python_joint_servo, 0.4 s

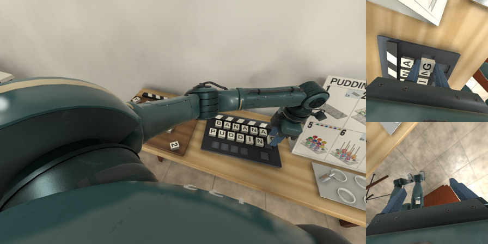R joints 89 78 -66 132 -75 106 -124, 307 -300 246, 0 1 -100, 0 -100 -1, 110. L joints 69 5 -67 56 60 -96 -16, 565 38 59, 0 3 -100, -88 -48 -1, 33. Torso joints 432. Base. Head 45 47. Camera 86 56 509, 48 48 -73, 70 -71 0
right.servo_j([1.552, 1.364, -1.160, 2.308, -1.300, 1.855, -2.159])
right.gripper.move(0.110)
left.servo_j([1.207, 0.080, -1.172, 0.969, 1.049, -1.668, -0.274])
left.gripper.move(0.033)
torso.move(0.432)
base.move(0.000, 0.000, 0.000)
head.move(0.782, 0.826)

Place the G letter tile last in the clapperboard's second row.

right.servo_j([1.551, 1.365, -1.160, 2.307, -1.300, 1.854, -2.159])
left.servo_j([1.197, 0.079, -1.176, 0.966, 1.042, -1.654, -0.275])
left.gripper.move(0.028)
